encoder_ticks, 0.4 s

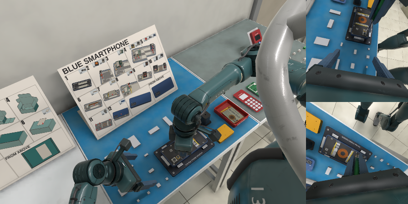R joints 62 40 -83 123 -113 93 52, 334 -119 883, -1 0 -100, -49 87 0, 12. L joints 46 31 -63 97 85 -69 -55, 403 9 867, -16 -62 -76, -97 26 0, 100. Torso joints 425. Base. Camera 151 191 1525, 46 -48 -75, -77 -64 -7
2758,2501,1107,3450,762,3104,2639,12,2566,2405,1336,3153,3018,1260,1426,100,425,0,0,2048

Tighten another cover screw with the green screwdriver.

2679,2490,1190,3452,721,3157,3247,0,2566,2405,1335,3152,3018,1260,1427,100,425,0,0,2048
